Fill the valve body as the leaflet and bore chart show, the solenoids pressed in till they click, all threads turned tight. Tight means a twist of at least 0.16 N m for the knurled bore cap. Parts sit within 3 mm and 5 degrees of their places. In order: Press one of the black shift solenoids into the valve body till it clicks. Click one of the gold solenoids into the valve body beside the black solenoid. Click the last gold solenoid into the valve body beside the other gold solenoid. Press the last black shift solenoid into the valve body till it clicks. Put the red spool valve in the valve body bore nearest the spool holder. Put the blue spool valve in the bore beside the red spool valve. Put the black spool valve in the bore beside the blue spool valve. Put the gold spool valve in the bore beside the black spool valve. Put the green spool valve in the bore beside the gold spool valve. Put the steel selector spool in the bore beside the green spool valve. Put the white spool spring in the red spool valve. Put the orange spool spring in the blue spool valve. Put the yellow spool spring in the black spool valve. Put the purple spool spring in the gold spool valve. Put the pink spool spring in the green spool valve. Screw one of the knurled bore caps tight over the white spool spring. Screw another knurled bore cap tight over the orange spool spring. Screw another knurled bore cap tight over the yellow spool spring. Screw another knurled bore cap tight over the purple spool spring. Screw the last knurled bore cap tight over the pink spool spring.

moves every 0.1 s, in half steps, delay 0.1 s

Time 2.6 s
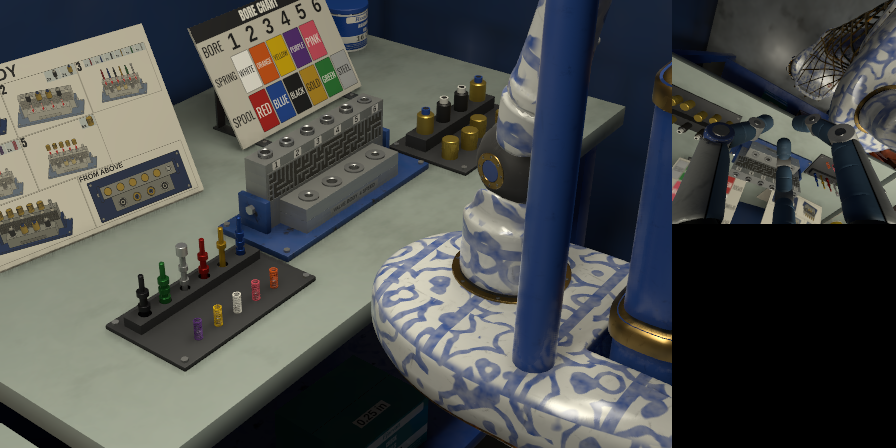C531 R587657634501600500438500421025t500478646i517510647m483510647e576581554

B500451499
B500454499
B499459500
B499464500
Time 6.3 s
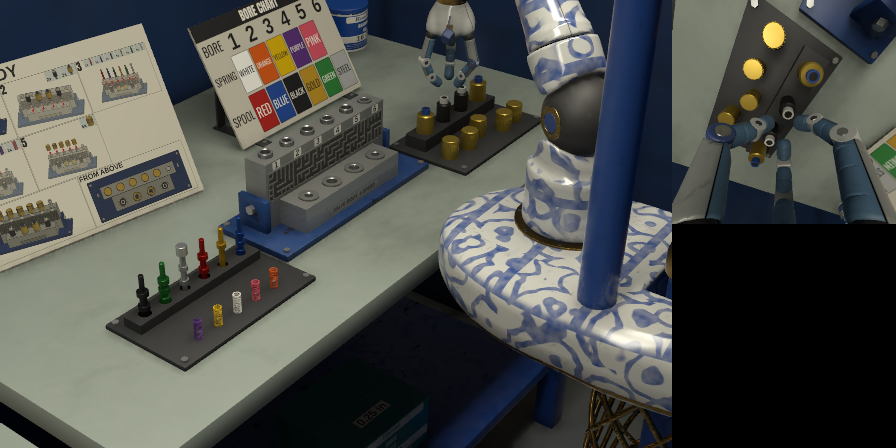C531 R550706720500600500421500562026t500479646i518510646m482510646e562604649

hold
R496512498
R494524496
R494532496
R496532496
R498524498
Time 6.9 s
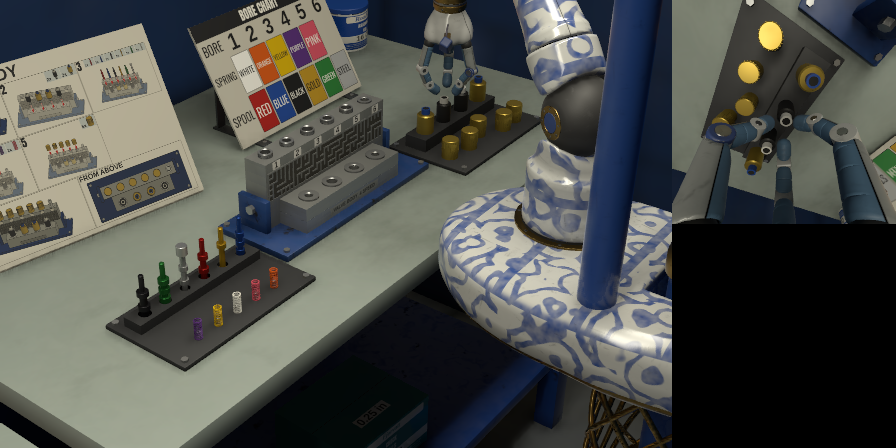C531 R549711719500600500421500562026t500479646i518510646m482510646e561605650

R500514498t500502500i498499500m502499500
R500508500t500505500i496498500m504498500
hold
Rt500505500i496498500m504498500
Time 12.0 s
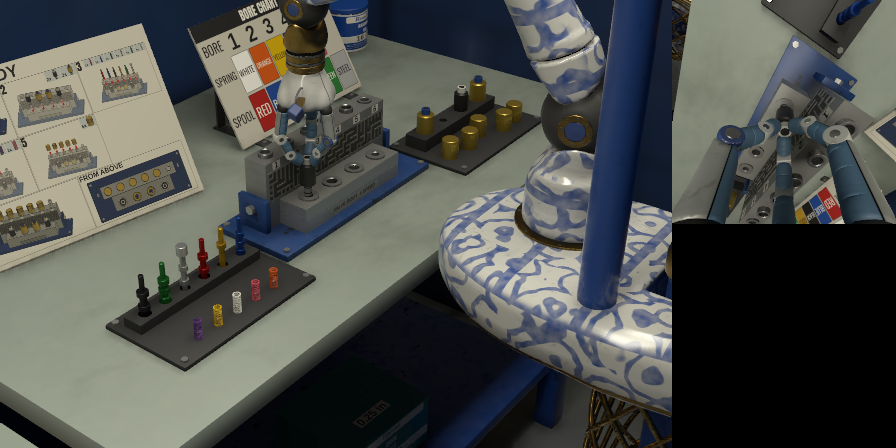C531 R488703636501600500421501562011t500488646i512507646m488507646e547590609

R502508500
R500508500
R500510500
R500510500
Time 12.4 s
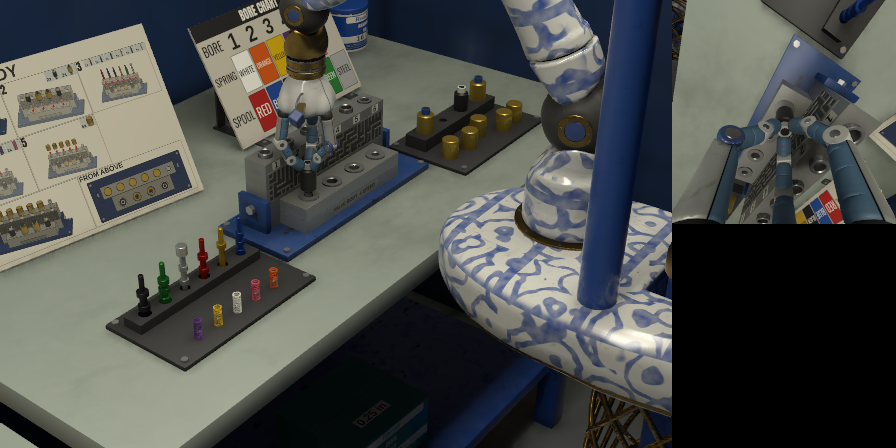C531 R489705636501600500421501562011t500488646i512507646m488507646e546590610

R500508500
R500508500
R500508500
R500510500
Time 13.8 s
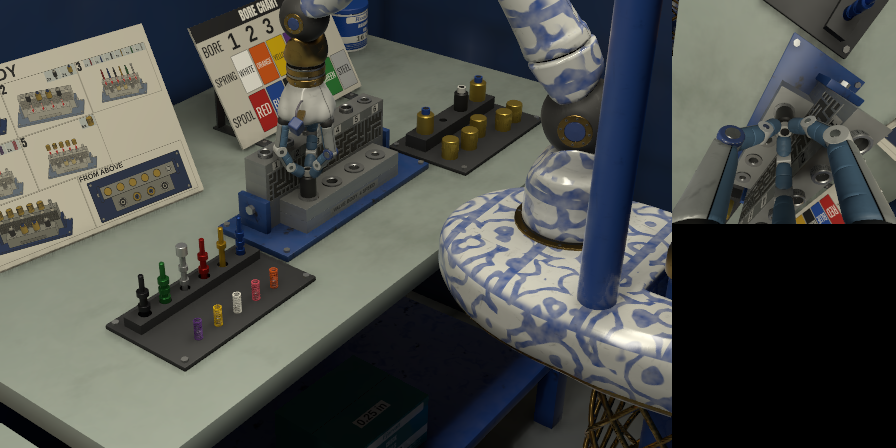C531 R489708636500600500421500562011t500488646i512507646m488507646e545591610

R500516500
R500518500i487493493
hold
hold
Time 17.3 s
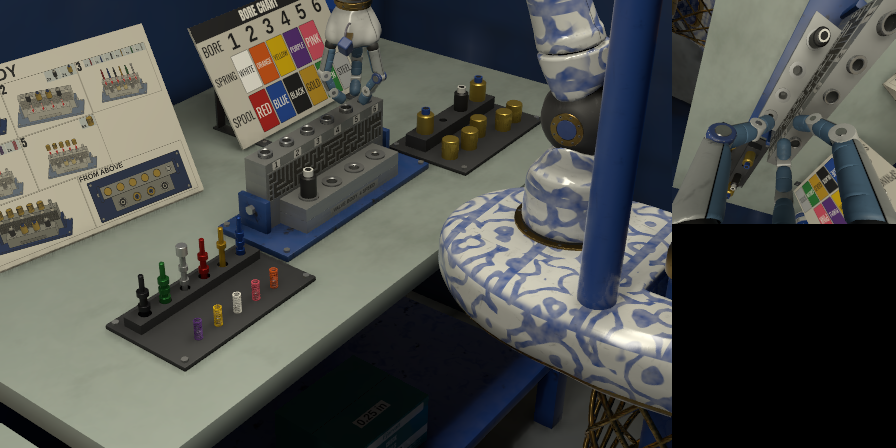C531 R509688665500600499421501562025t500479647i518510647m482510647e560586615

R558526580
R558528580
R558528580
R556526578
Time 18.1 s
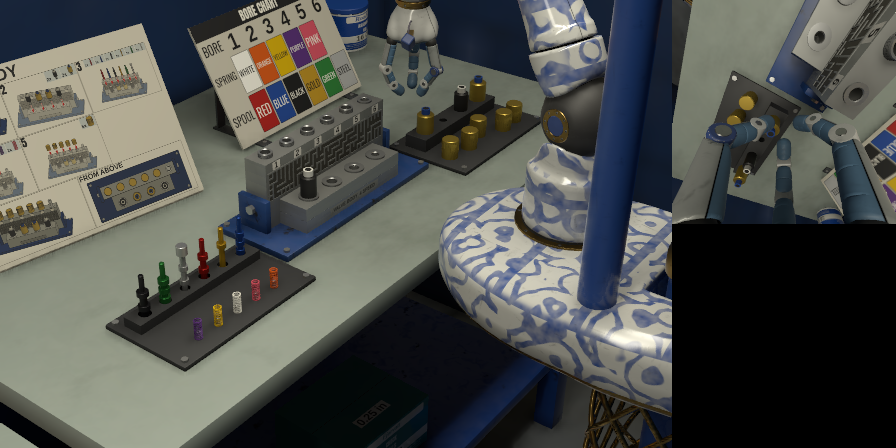C531 R535701700500600499421501561025t500479647i518510647m482510647e560596637

R526538536502500500500
R512530518
R504520506
R500510500
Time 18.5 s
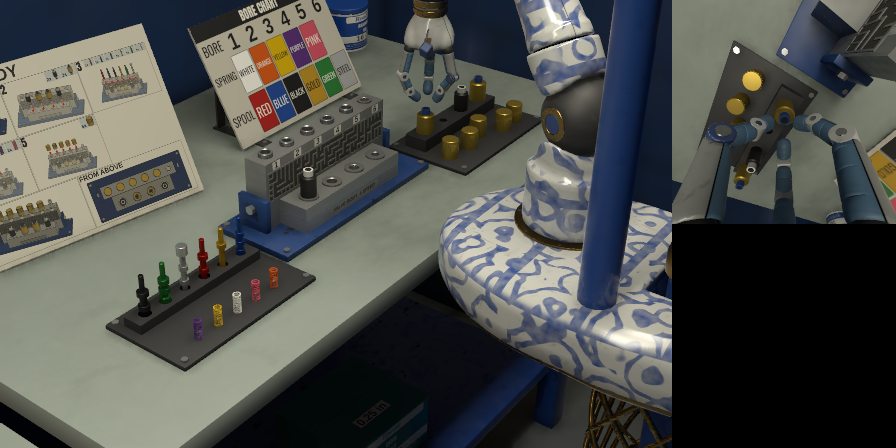C531 R540708707499600499421500561025t500479647i518510647m482510647e559600642

hold
hold
hold
hold
R500514500
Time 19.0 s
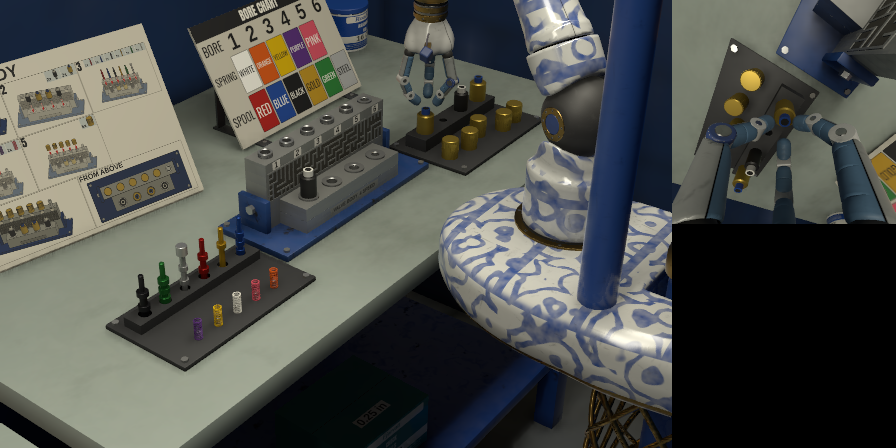C531 R540709707499600500421500561025t500479647i518510647m482510647e559600642

R500526500
R500524500
R500518500t500503500i497499500m503498500
R500510500t500505500i495497500m505497500
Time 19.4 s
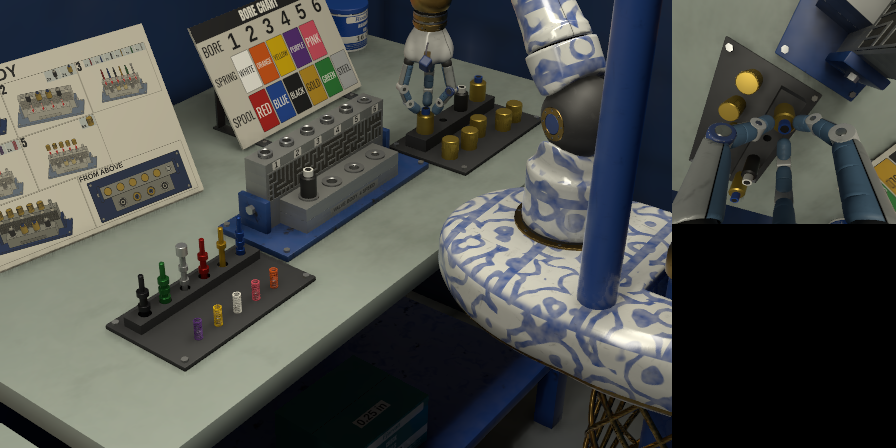C531 R539714707499600499421500561025t500479647i518510647m482510647e558601644

R500504500t500505500
Rt500505500i495497500m505497500
Rt500505500i499499500m505497500
Rt500505500m501500499
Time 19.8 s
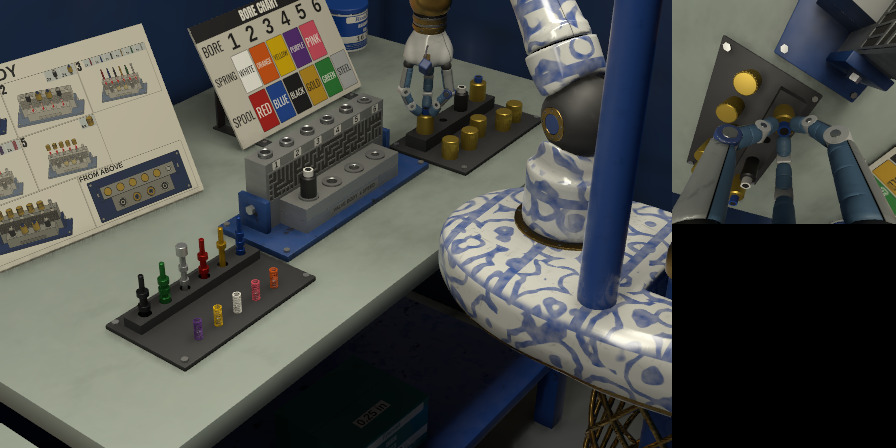C531 R539715707499600500421500561015t500485647i514508648m486508648e558602645

Rt500503498i494497497m506497497
Rt500505497i491495495m509495495
hold
R500498500
R502484498
R500466498t500505497i492495496
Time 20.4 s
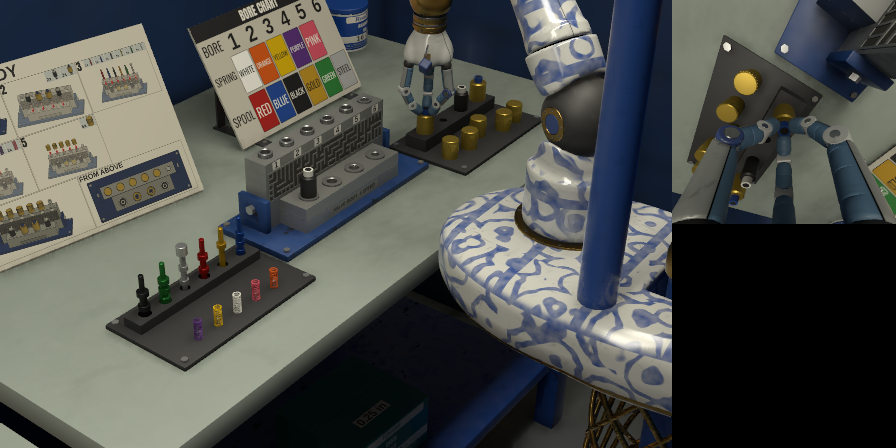C531 R540713707499600500421500561012t500486647i512507646m488507647e559601644

R496448494t500507497i491495496m508495496
R490438484t500507496i490494495m509494495
R476442466498500498500t500508496i489494494m511494494
R464454448t500509495i489493493m512494493
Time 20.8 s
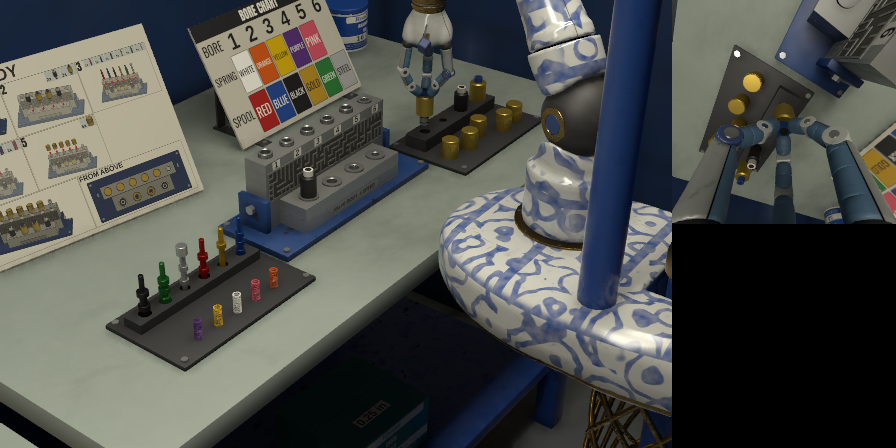C531 R537701703500600499421500561011t500486646i512507646m488506647e560596637

R452470434t500510495i488492493m513493493
R446482426
R442490420
R442494418
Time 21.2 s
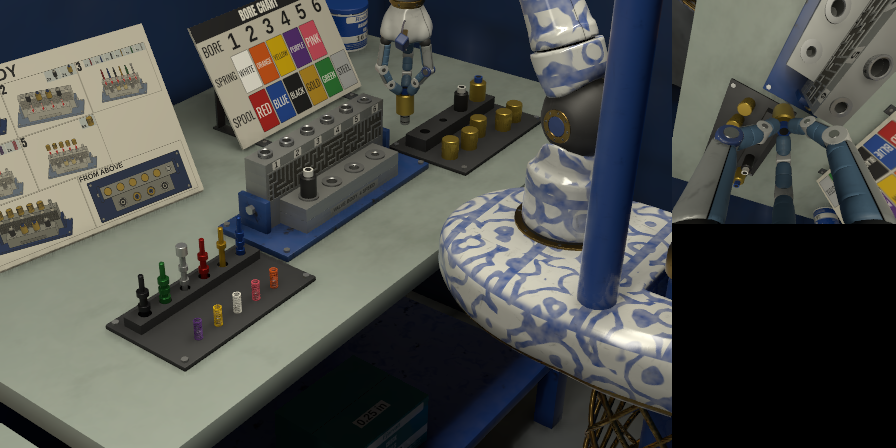C531 R527697689500600500421501561011t500486646i512507646m489506647e559591629

R442496416
R442498416
R440496416i487491493
R440496416
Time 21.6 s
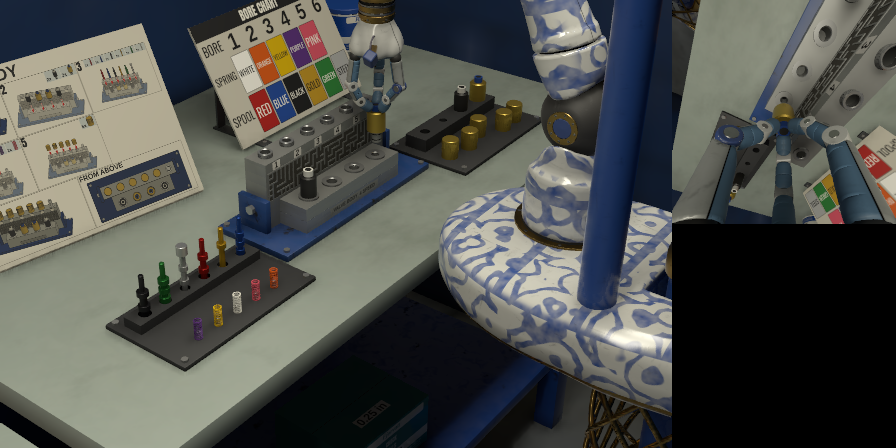C531 R514696670501600500421501561011t500486646i512507646m489506647e558588620

R442496418
R444498420
R454504432
R464512450
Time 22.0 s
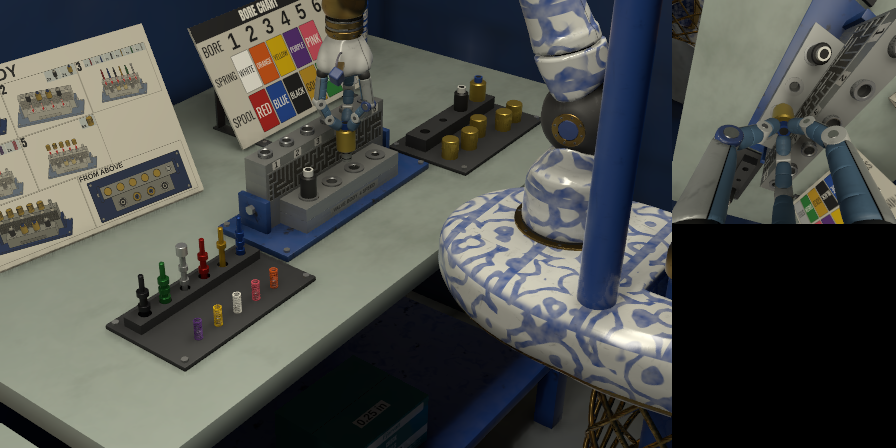C531 R502696653501600500421501561011t500486646i512507647m489506647e556587613

R480516474
R494514492
R500508500
hold
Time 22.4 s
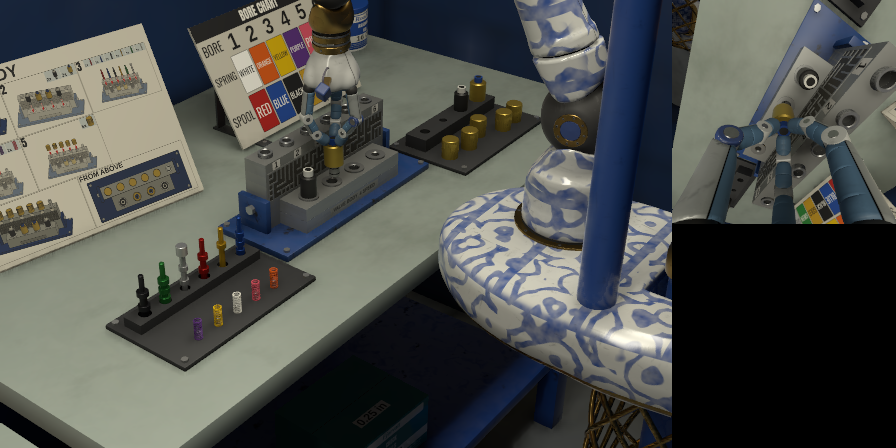C531 R498700647501600499421501561011t500486646i512507647m489506647e553588612

R500498500
hold
hold
Ri488490492
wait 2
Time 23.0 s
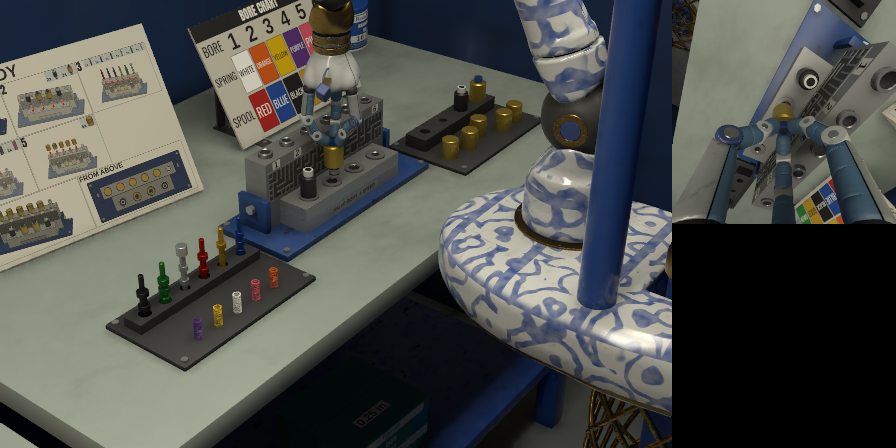C531 R498700647501600499421501561011t500486646i512506647m489506647e553588612

R500500502
R498502502502500502500
R496504502
R498506502
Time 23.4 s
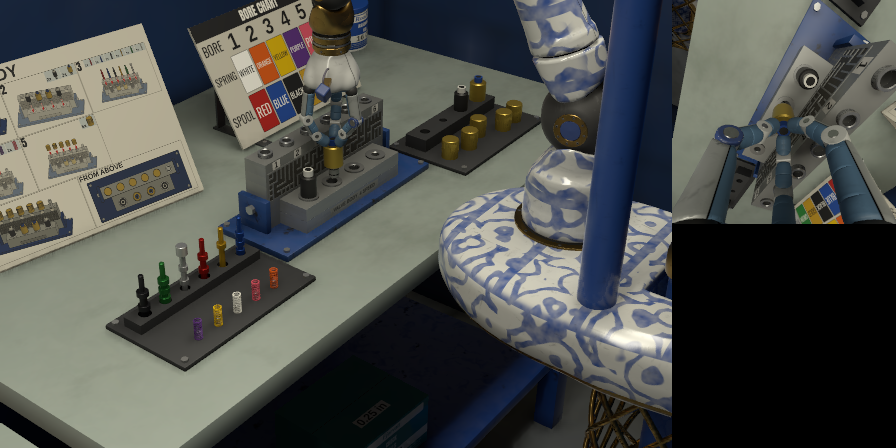C531 R498700648500600500421500561011t500486646i512506647m489506646e552588612

R498508502
R500510500
R500510500
R500510500
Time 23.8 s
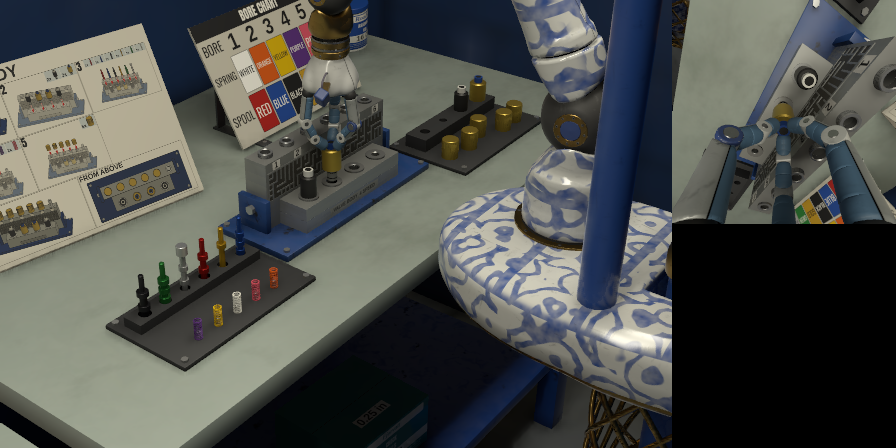C531 R497702648500600500421500561011t500486646i512506647m489506646e551589613

R500510500
R500510500
R500510500502500502500
R502510500
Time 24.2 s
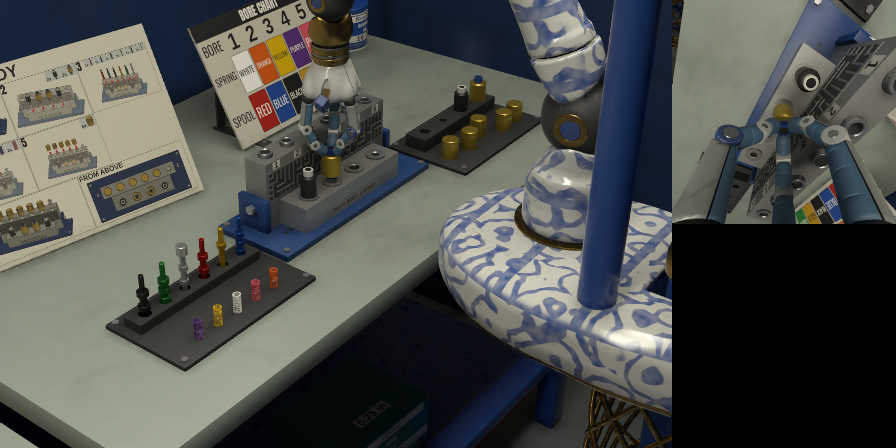C531 R497705648500600500421500561011t500486646i512506647m489506646e550589613

R502508500500500500500
R500508500
R500510500t500511495m511492493
R500510500
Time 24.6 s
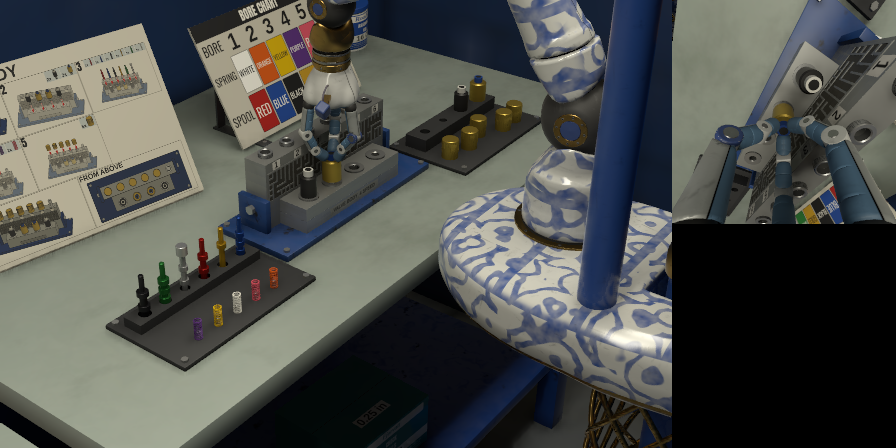C531 R497707648499600500421499561011t500486646i512506646m489506646e549590614

R500498500
hold
hold
hold
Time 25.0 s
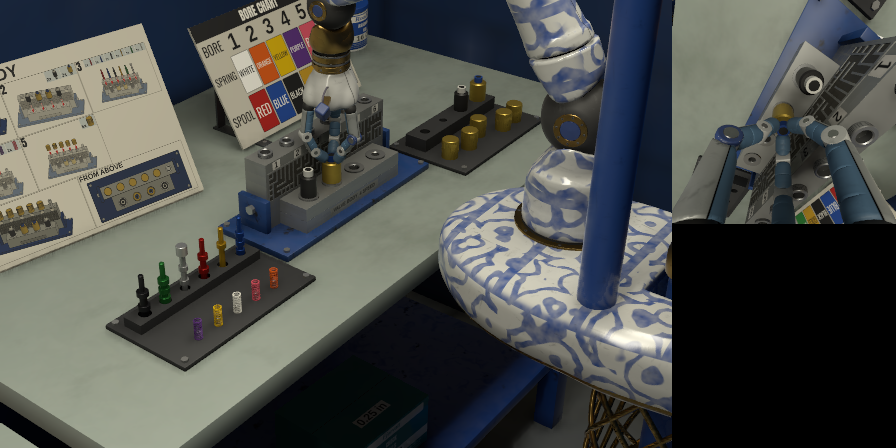C531 R497707648499600500421499561011t500486647i512506646m489505646e549590614

hold
hold
R500504500
R500510500
R500514500
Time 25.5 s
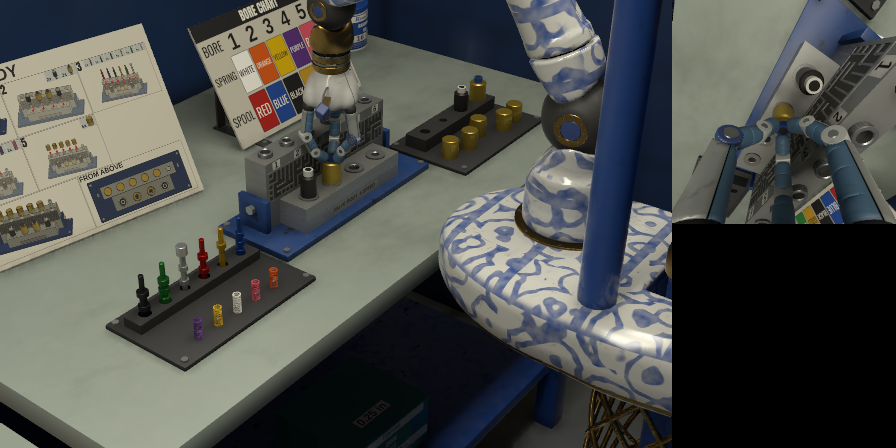C531 R497707648499600501421499561011t500486647i512506646m489505646e549590614

R500516500
R500518500i486493492m514494492
R500518502
hold
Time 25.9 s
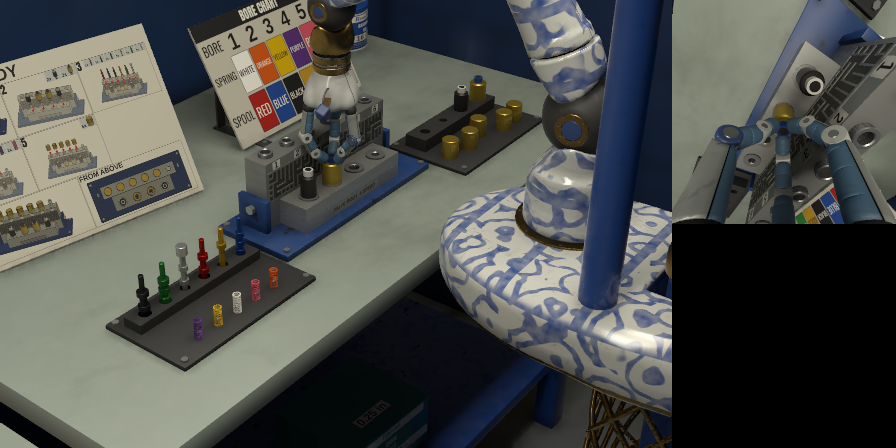C531 R497708648499600500421499561011t500486646i512506646m489505646e549590614

R500516502
R500510502
R500504502
R500500502
R500496502
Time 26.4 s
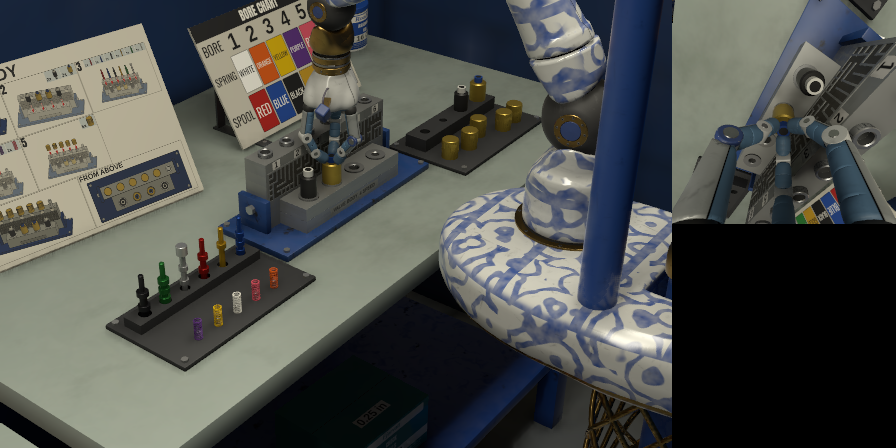C531 R497708648499600500421499561010t500486646i512506646m489505646e549590614

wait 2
Rt500508496i490494494m510495495
Rt500503499i496498499m503498499
Rt500499500i501500500m499500500
Rt500499500i501501500m499501500
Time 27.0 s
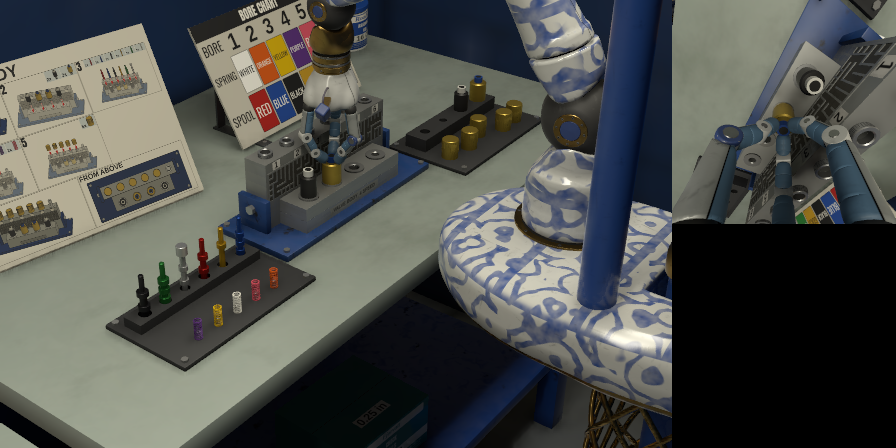C531 R497707648499600500421499561012t500485647i513506647m488506646e549590614

Rt500498499i501501499m499501499
R500500500t500498499i501501499m498501499
Rt500497500i503502500m497502500
hold
R500496500m497502500
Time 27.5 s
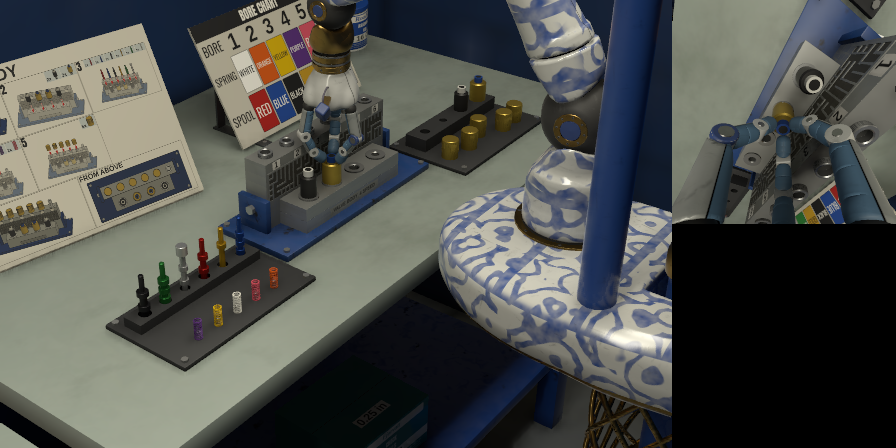C531 R497707648499600500421499561019t500481646i515508646m486507646e549590614

R500482500i501501500m498502500
R500464500i501501500m498502501
R502448498
R502438500t500499500i501501500m498501501
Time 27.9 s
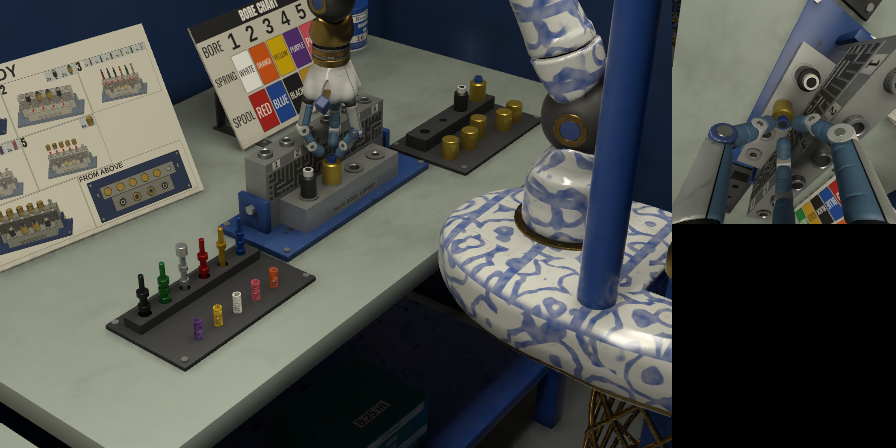C531 R497702648499600501421499561023t500480647i517509646m483510646e553588612

R506434506i501501500
R512436514
R524446532
R536458550
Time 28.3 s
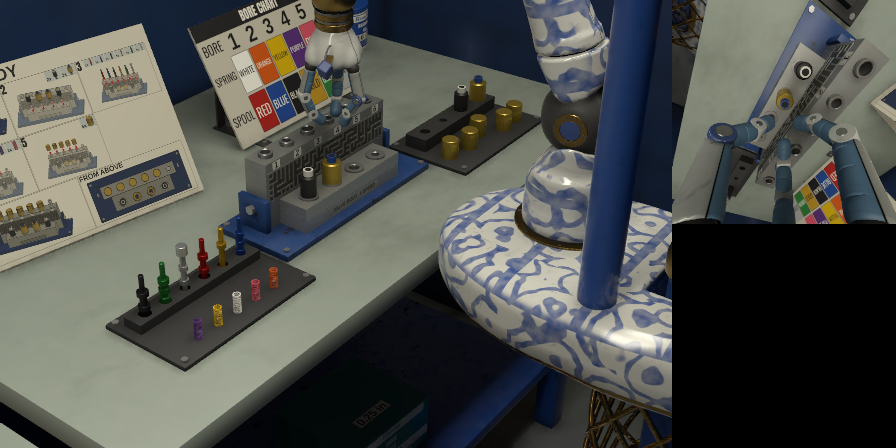C531 R499687651499600501421499561025t500479647i518510647m482510647e560585609

R546476564
R554492572
R558506576
R560516580
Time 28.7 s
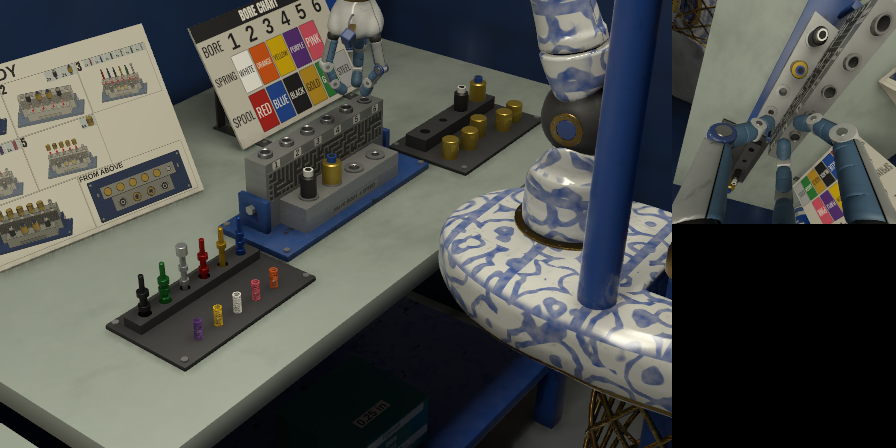C531 R508683663499600500421499561025t500479647i518510647m482510647e562584612

R560520582500502498500
R560524582
R560524580
R562524582
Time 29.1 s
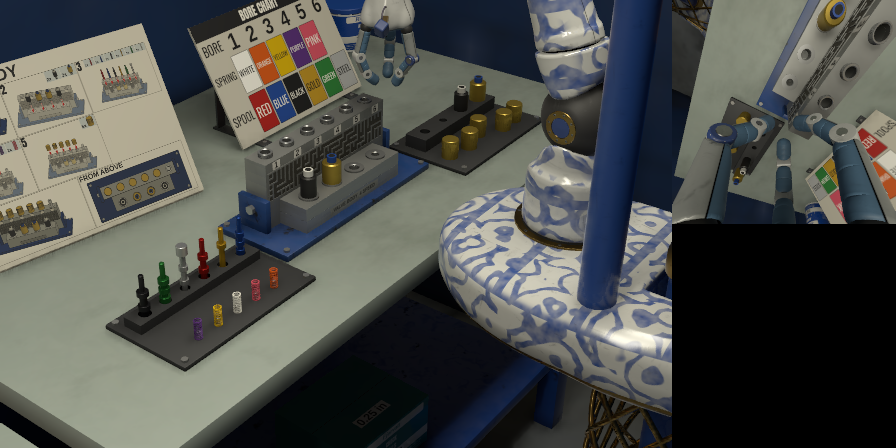C531 R522687681500600499421500562025t500479647i518510647m482510647e561587620

R562524584
R562524582
R562522582
R560522582
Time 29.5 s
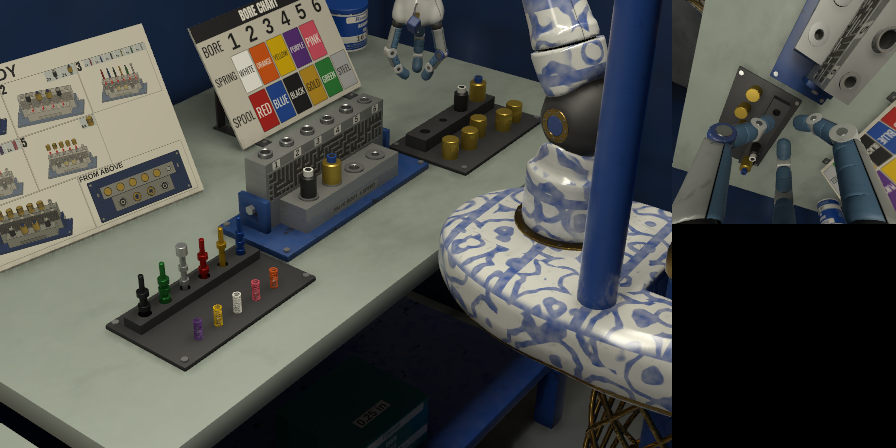C531 R537693702499600499421500562026t500479647i518510647m482510647e562594635

R560524582
R560524582502500498500
R562524582
R562524582
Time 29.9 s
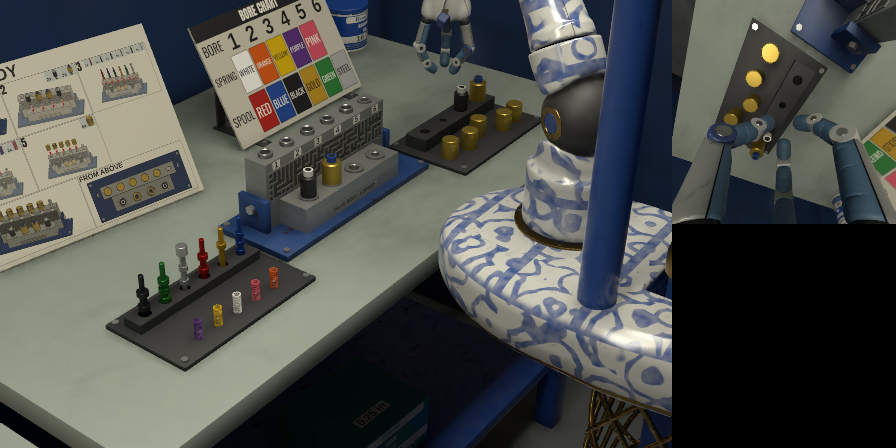C531 R549698718500600499421500562026t500479647i518510647m482510647e563601645

R560524582
R556524578
R548526566
R534528546500500500500
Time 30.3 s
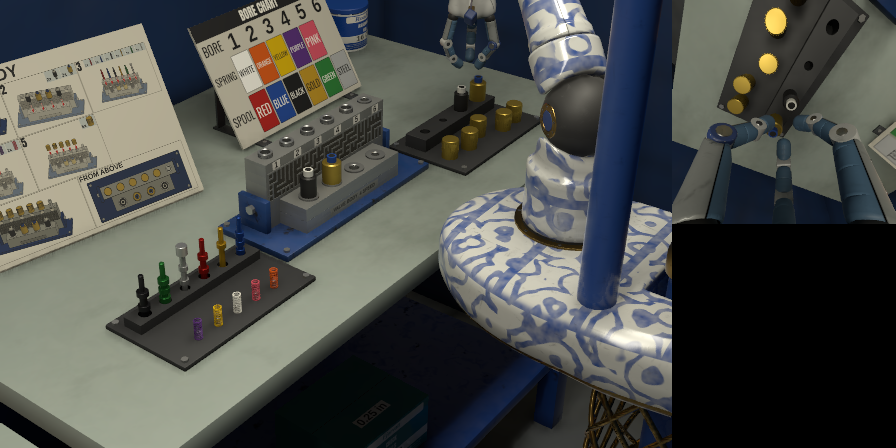C531 R562704736500600499421501562026t500479647i518510647m482510647e568613660

R518524524
R504518510
R500510502
hold
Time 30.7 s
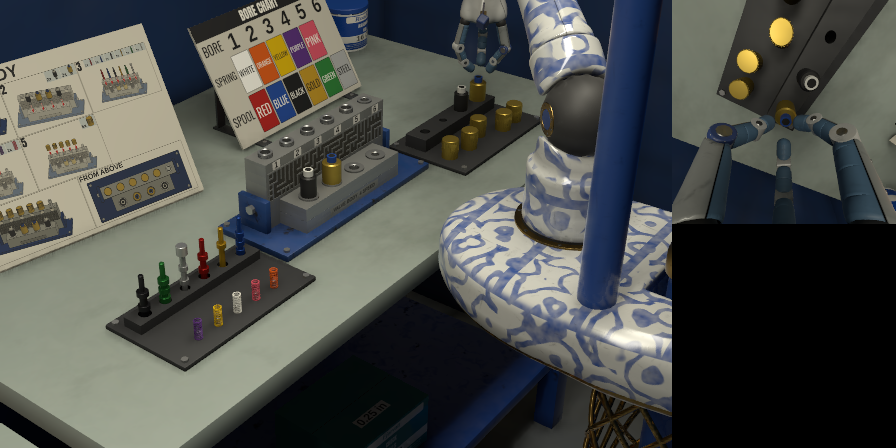C531 R567709742500600498421501562026t500479647i518510647m482510647e571622666

hold
hold
hold
R498512500
R498526502
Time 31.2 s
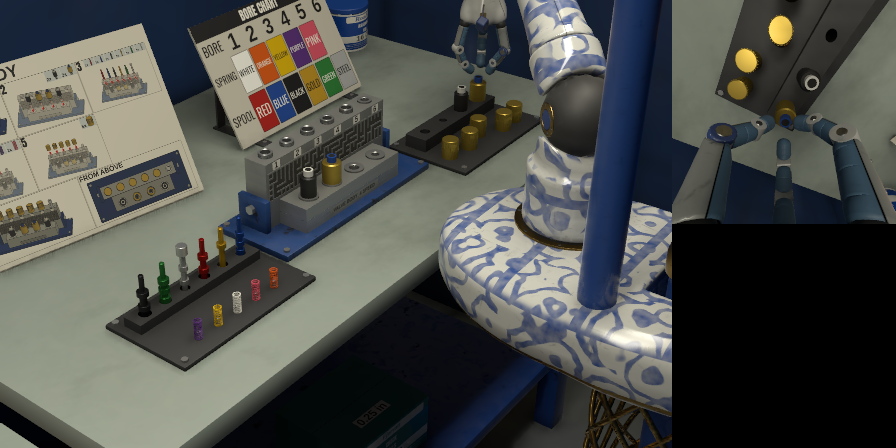C531 R567710743500600499422500562026t500479647i518510647m482510647e571622666

R500526502
R500518500502498500500t500503500i498499500m503498500
R500508500t500506500i496498500m505497500
R500502500m505497500
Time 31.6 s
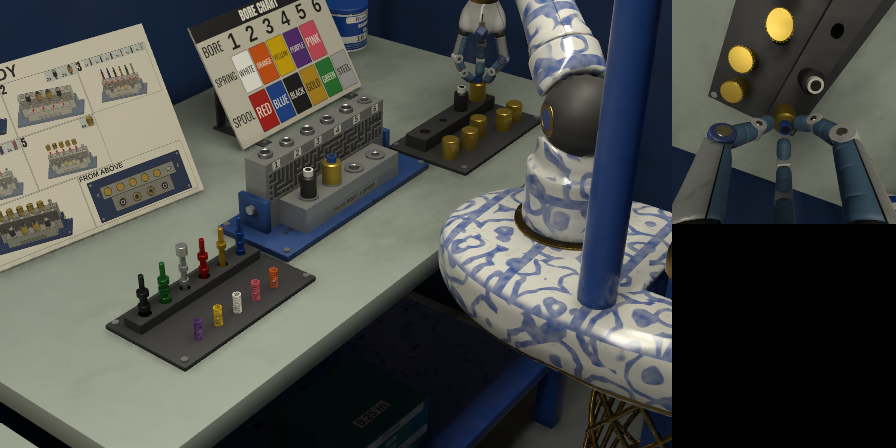C531 R567715743500600499421500562025t500480647i518510647m482510647e571623667

R500502500t500506500i496498500m505497500
Rt500505500i496497500m505497500
Rt500501499i499500499m502499499
Rt500504497i495497497m507496496
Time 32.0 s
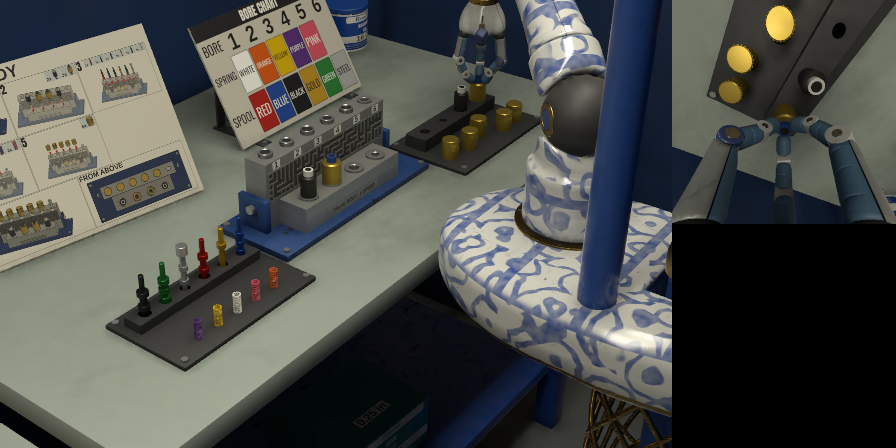C531 R567715743500600500421500561015t500486647i514509647m487507648e571623666

Rt500506497i493496496m509495495
Rt500506497
hold
hold
hold
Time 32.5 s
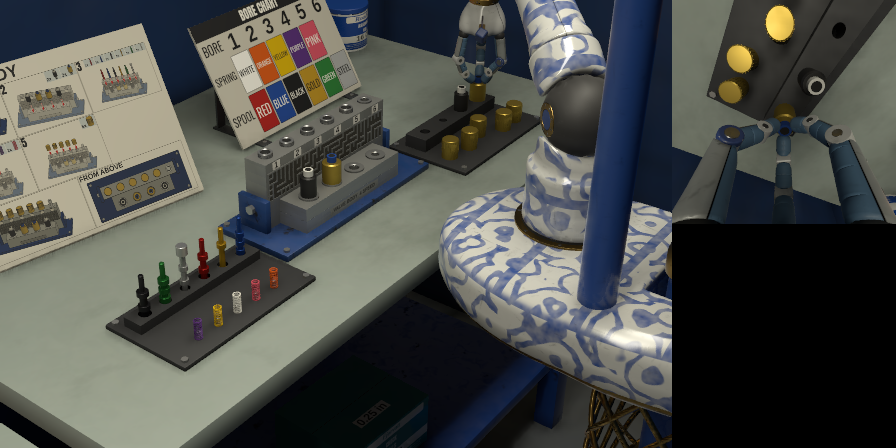C531 R567715743500600500421500561014t500486646i514508647m487507647e571623666

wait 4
R500482500
R500462500
R500444498t500506497i493495496
R496434494t500507497i492495496m508496496
